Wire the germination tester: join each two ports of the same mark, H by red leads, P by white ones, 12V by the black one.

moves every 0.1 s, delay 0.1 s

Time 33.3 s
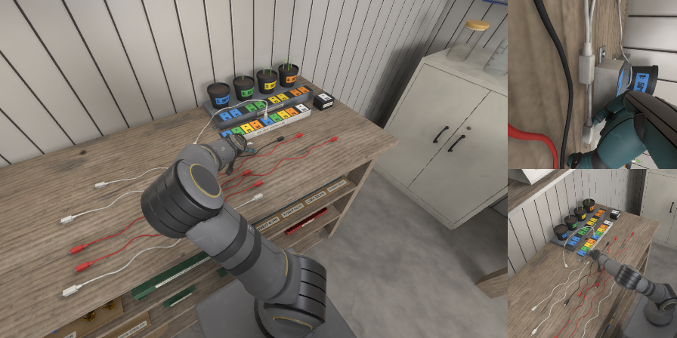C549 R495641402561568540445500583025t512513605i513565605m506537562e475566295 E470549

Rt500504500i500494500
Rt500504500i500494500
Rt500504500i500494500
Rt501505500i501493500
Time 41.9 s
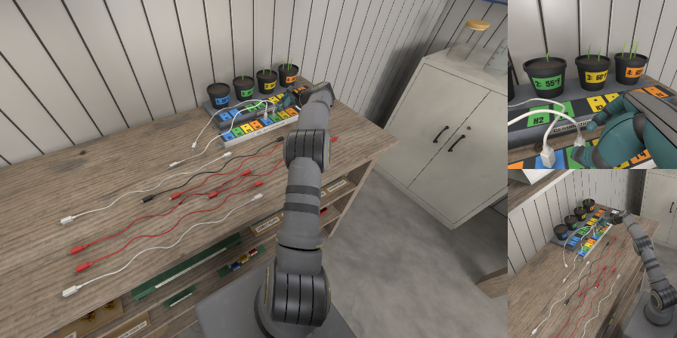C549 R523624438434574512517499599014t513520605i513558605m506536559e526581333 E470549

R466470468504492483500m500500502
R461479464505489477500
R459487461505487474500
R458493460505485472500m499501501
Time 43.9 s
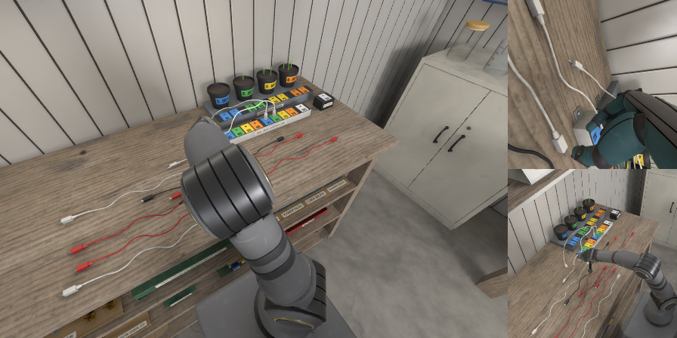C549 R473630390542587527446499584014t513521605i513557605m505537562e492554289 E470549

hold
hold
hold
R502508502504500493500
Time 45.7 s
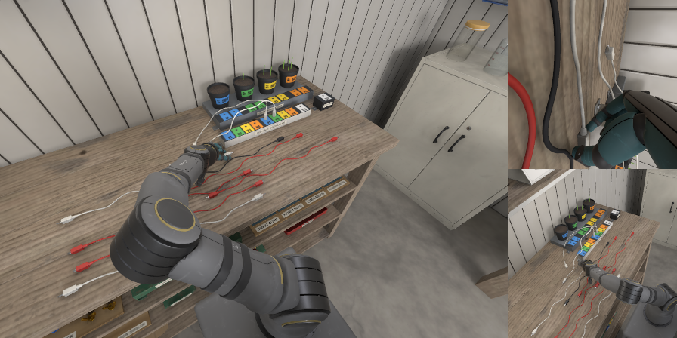C549 R475641391562568539447500585013t513522605i513557605m505537562e468570283 E470549

Rt500506500i500496500
Rt500505500i500496500
Rt500505500i500496500
Rt500506499i500495500
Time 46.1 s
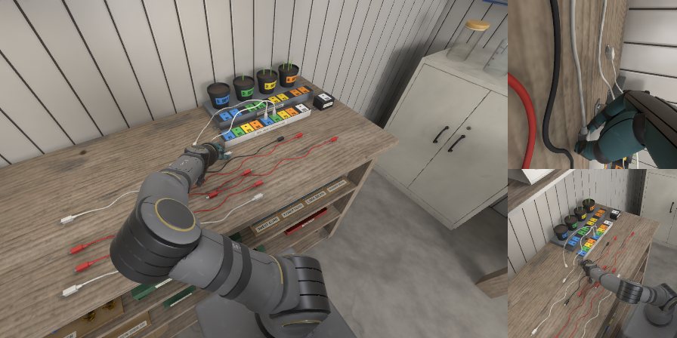C549 R475641391562568539447500585003t513529605i513552605m505537562e468570283 E470549

Rt501508497i501493498
Rt502515494i503486494m500500497
Rt503520491i504480491
R501497501i503481492
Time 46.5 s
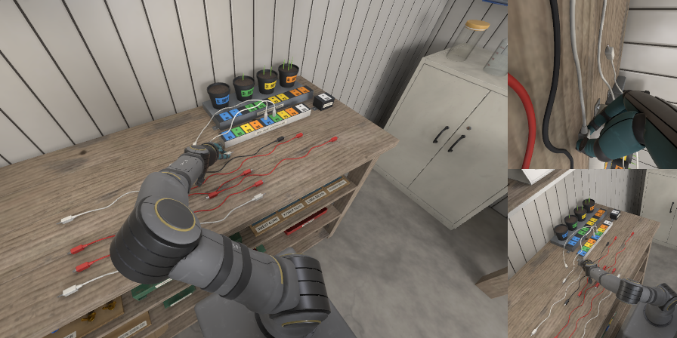C549 R475641391562568539447500585000t513531604i513550605m505537562e468570283 E470549

R500491501i503481492m500500497
R500480501498500503500t502519492
R498468500494500509500
R496458499490500515500m501500497
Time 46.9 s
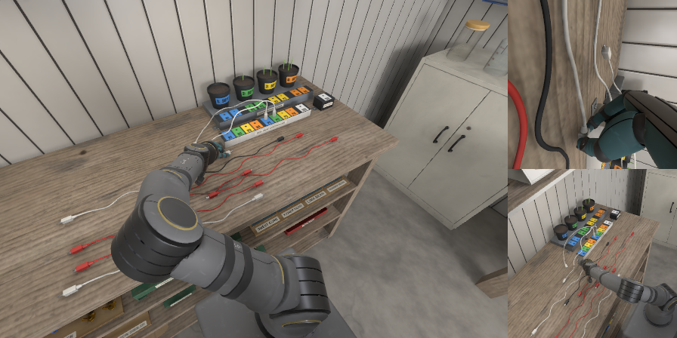C549 R475638391562568539447500585000t512532604i517550605m505537558e469568283 E470549

R493452499487501521500
R490450498485501525500t508517493i497481491
R488449498484501527500t510517493m500500498
R487453498483500527500
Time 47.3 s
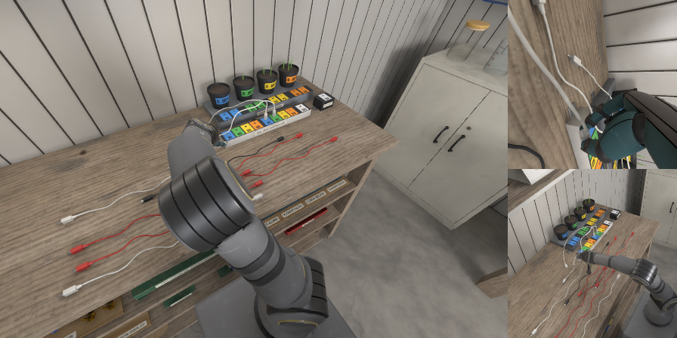C549 R472626391547583529448500585000t508534603i520549605m506537555e489555287 E470549

R486461497483500527500
R485472497483499528500t511518493m500501499
R484483497483500528500i497480490
R485491497483500528500
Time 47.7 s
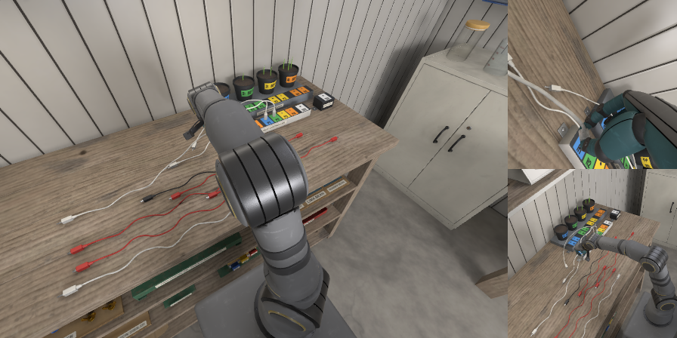C549 R467614389521597513448500586000t510533603i520549605m506537554e501551291 E470549

R485496497483500528500t511519492i498480490
R485498498483500528500
R485500498483501528500i500482491
R485500498483501528500t502521491i502484493
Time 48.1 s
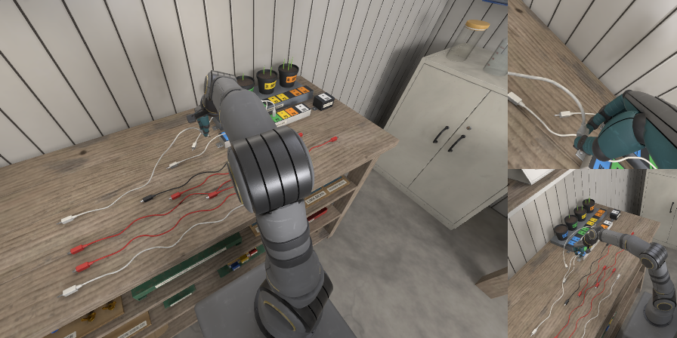C549 R462612387491599494448500586000t519531605i514549605m506538553e503551295 E470549

R485501497483501528500t497520492
R485501497484501528500t494519492
R485501497484501528500
R486501497486501524500t493517493i503483493
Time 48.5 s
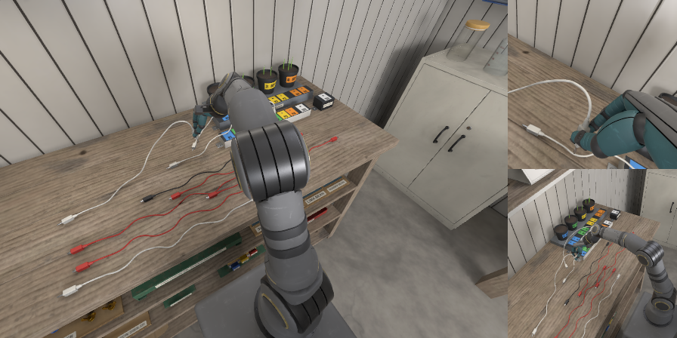C549 R456612386463590478449500586000t523533604i513549605m506538553e504553300 E470549

R487501498489501518500
R489500498493500511500
R491500498t495517493i504481492
R494500498
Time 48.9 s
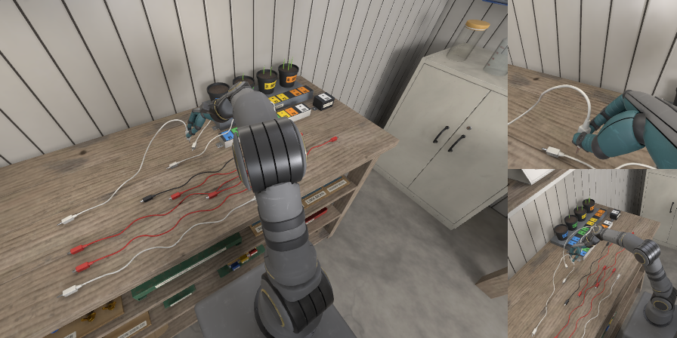C549 R451612384444576467450500586000t520533604i513550605m506538553e504555305 E470549

hold
hold
Rt496517492
hold
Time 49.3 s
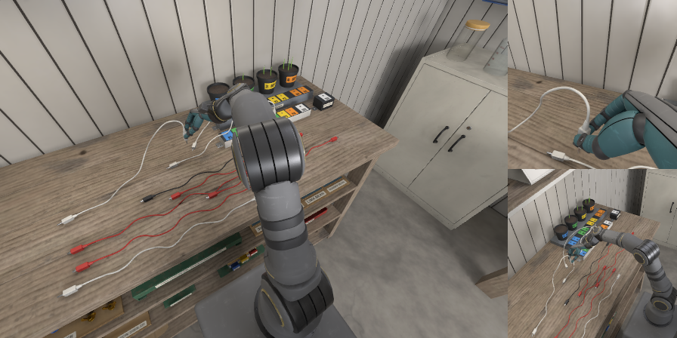C549 R449612384443575466449500586000t518532604i513550605m506538553e504555305 E470549

hold
hold
B500498500
B500492500
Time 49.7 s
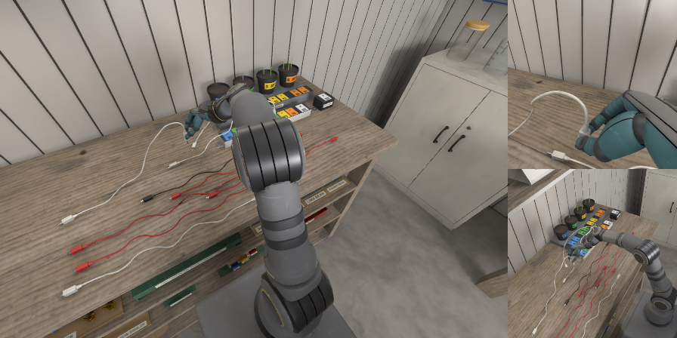C549 R449612384443575466449500586000t514532604i513550605m506538553e504555305 E470549

B500482500
B500472500
B500464500
B500456500
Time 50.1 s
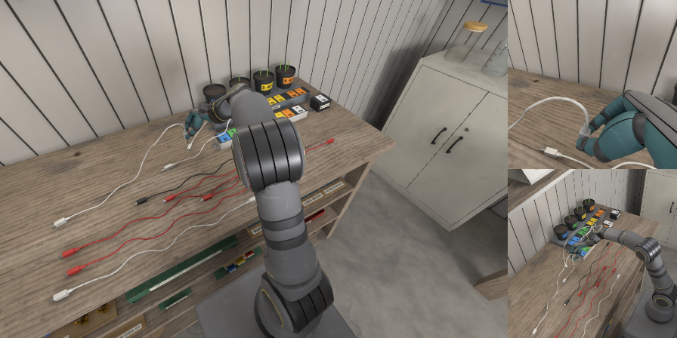C548 R450612384443575466449500586000t513532604i513550605m506538553e504555305 E470549

B500449500
B500442500
B500437500
B501433500
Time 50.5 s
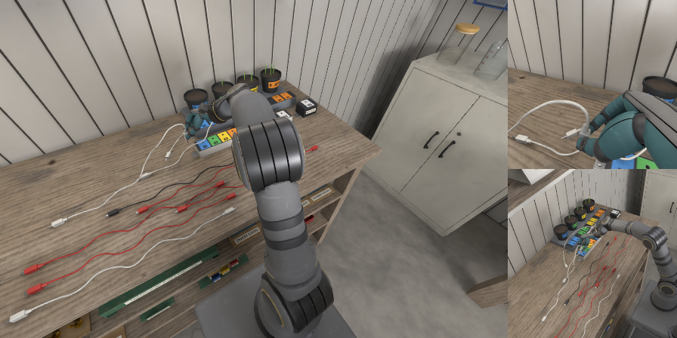C548 R449612384443575466449500586000t513532604i513550605m506538553e504555305 E470549

B501430500
B500428500
B500428500
Rt501518493i504480491 B500429501
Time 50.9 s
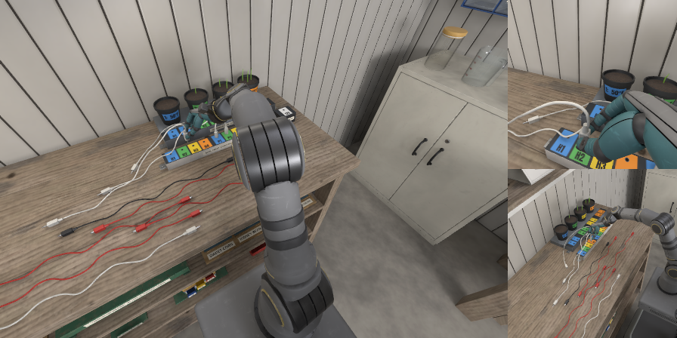C549 R449612384443575466449500586000t513532604i513550605m506538553e504555305 E470549

B500432501
B500436500
B500440500
B500446500
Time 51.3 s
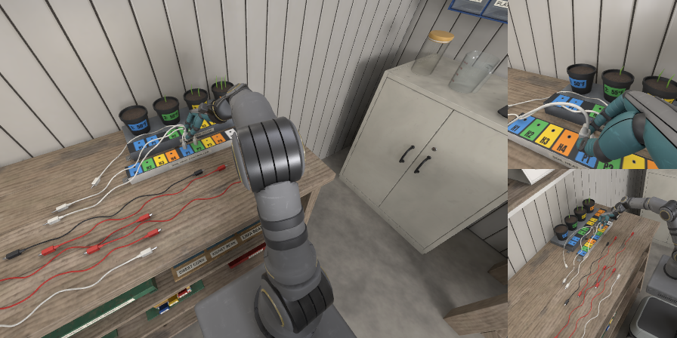C549 R449612384443574466449500586000t513531604i513550605m506538553e503555305 E470549

B500453500
B501461500
B501469500
B500479500
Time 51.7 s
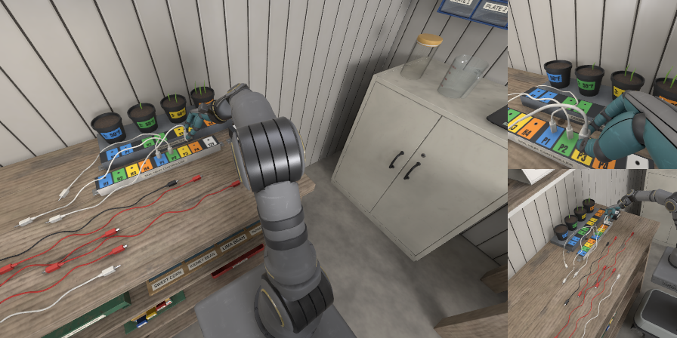C549 R449612384443574466449500586000t512531604i513549605m506538553e503555305 E470549

B500488500
hold
hold
hold
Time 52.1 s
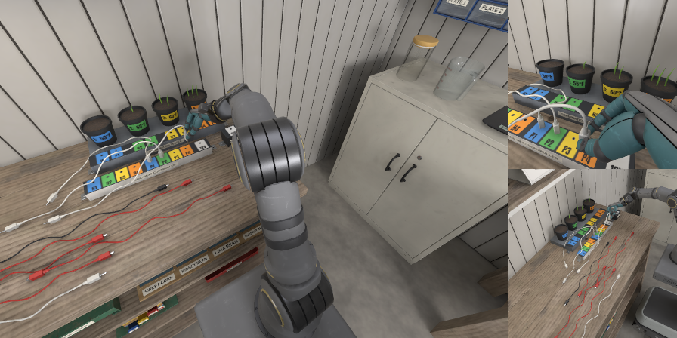C549 R449612384443574466449500586000t512531604i513549605m506538553e503555305 E470549

hold
hold
R490499504
R479499507
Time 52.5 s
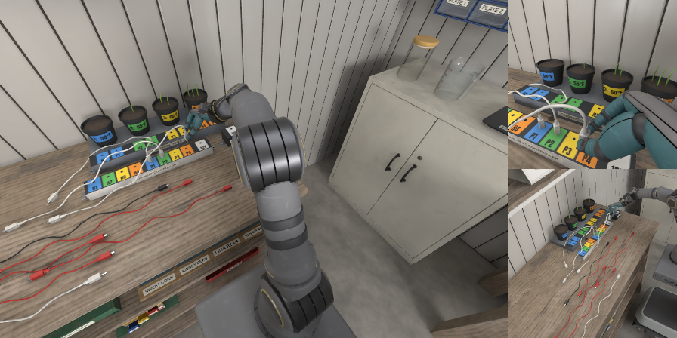C549 R449612384443575466449500586000t512531604i513549605m506538553e504555305 E470549

R465501512
R458504515
R462513513500501501500
R473523509
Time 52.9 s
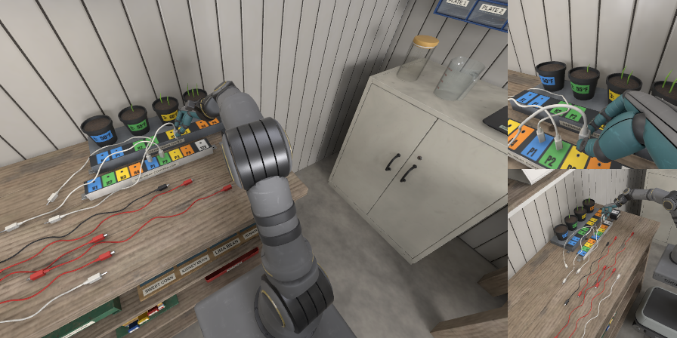C549 R439612388443575466449500586000t512531604i513549605m506538553e500558308 E470549

R486527505
R494524503
R499516502
hold
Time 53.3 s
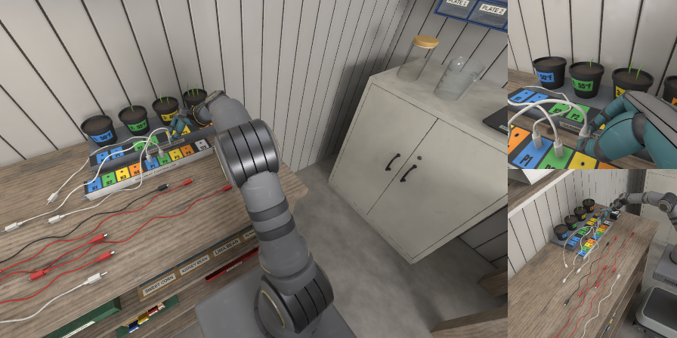C549 R434620389442574466450500586000t512531604i513549605m506538553e497561312 E470549

R500503500
hold
R500500500
hold
R500501500500500499500
R499508499503500496500
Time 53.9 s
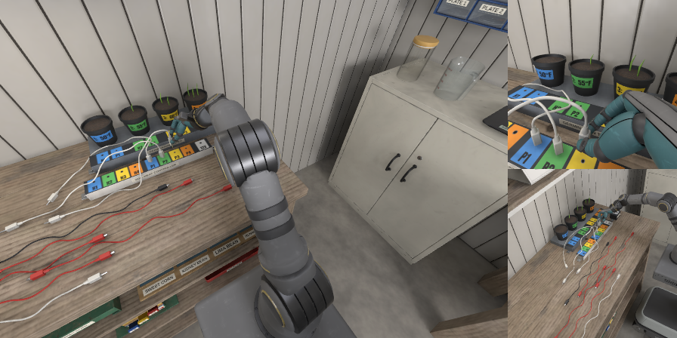C549 R434621389442574466450500587000t512531604i513549605m506538553e496562313 E470549

R498514499505500493500
R498516498505500494500
R499513499
R500511499502500498500
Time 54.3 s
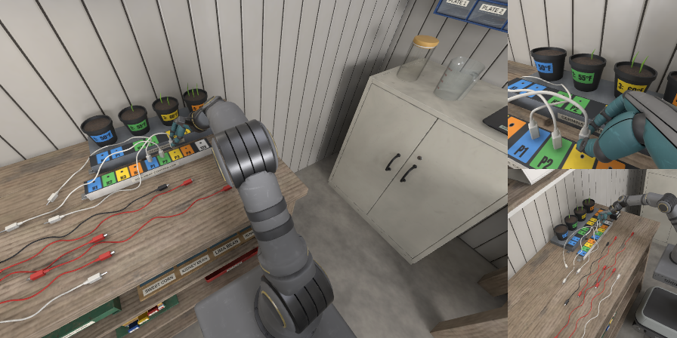C549 R433625389446578469450499587000t512531604i513549605m506538553e495562312 E470549

R500509500
hold
R500503501
hold
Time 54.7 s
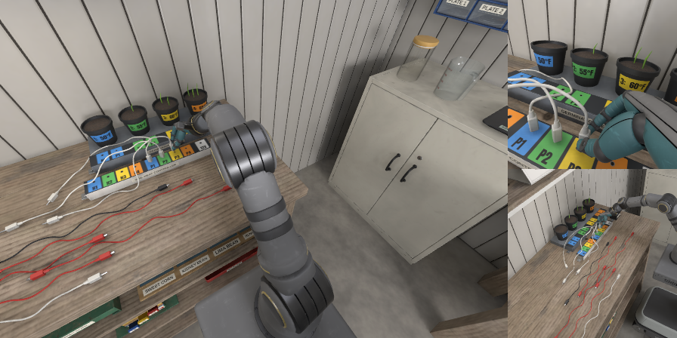C549 R433628389447580470450499586000t513531604i513549605m506538553e495562313 E470549

R501502501
hold
hold
hold
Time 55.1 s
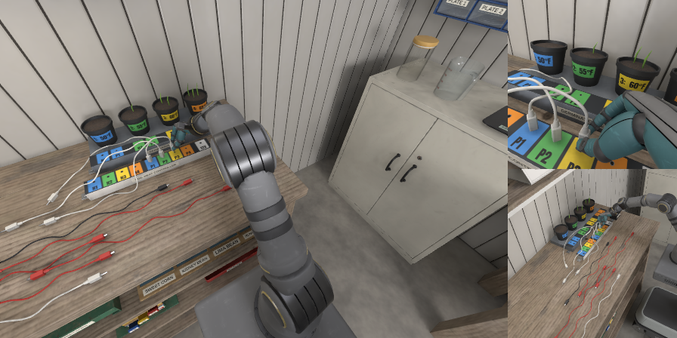C549 R433628389447580471450499587000t513531604i513549605m506538553e495562313 E470549

hold
hold
hold
hold
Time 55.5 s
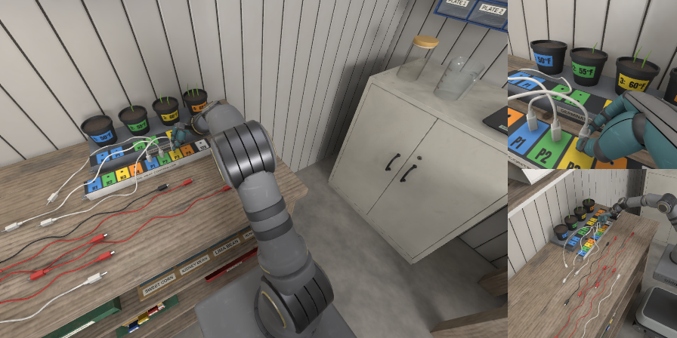C549 R433628389447580471450499587000t513531604i513549605m506538553e495562313 E470549

hold
hold
hold
hold
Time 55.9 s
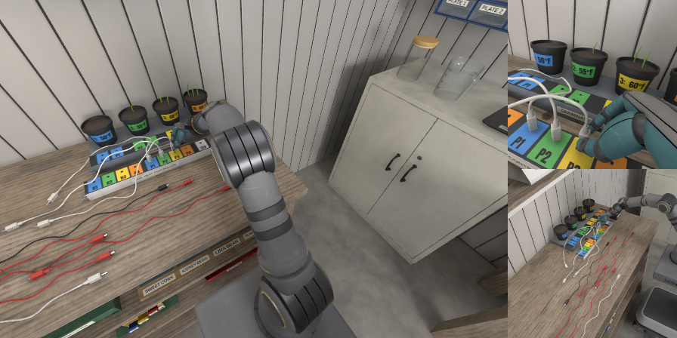C549 R433628389447580471450499587000t513531604i513549605m506538553e495562313 E470549

hold
Rt502519492
hold
hold
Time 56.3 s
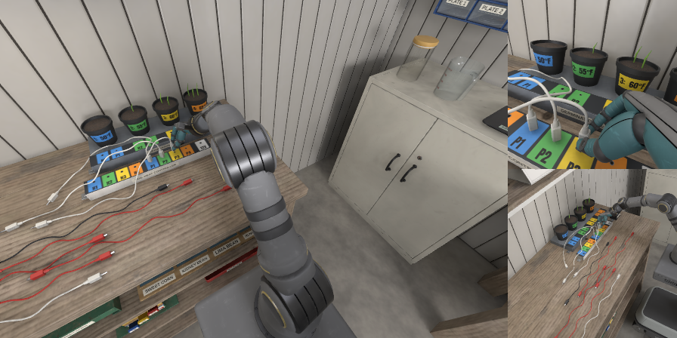C549 R433628389447580471450499587000t513531604i513549605m506538553e495562313 E470549

R500504500t502523490i504478489
R500506500t504532482i506469481
R500508499t505533481i507468480
R501510499t504534481
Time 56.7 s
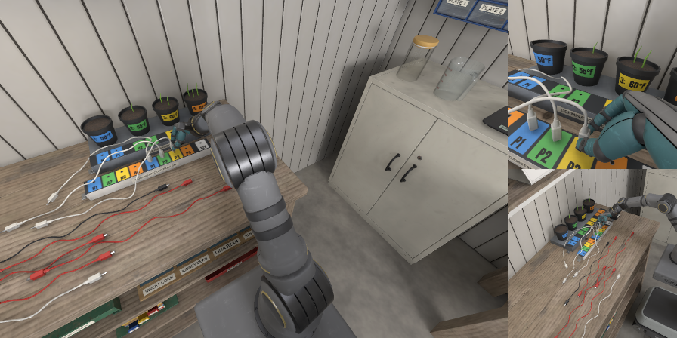C549 R433628389447580471450499587000t513531604i514549605m506538553e495563313 E470549

R501511499
R501511499
R500512499
R500513499
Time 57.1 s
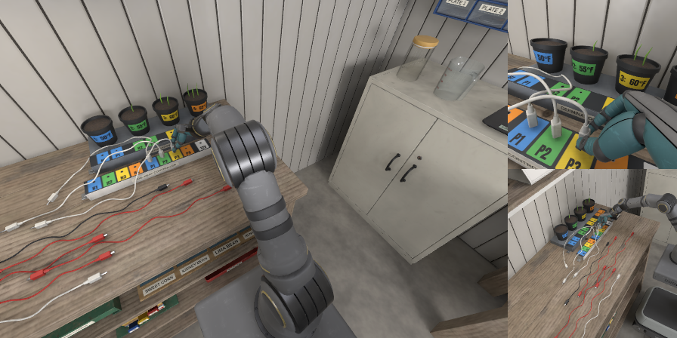C548 R433630389447580471450498587000t514532604i514549605m506538553e495563313 E470549

hold
Rt503534480
R499506500
R498502500
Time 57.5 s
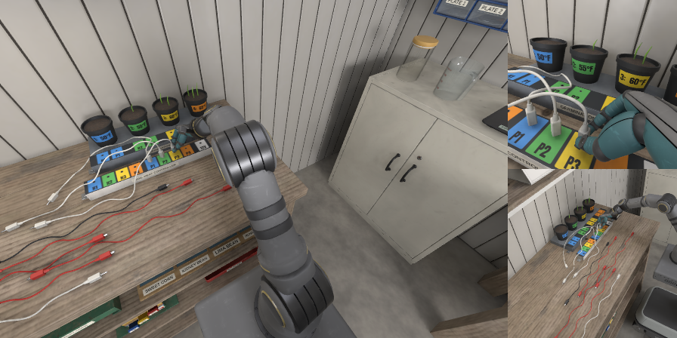C548 R434630389446579471450498587000t516532604i514549605m506538553e495563314 E470549

hold
R499502500
hold
hold
